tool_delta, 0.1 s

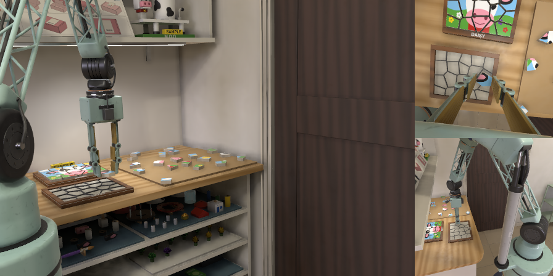R -354 353 1401, 0 100 0, 79 0 61, 48. Base. Camera 425, -1 18 98, 100 3 0

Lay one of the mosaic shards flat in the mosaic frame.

R501501500500499500490
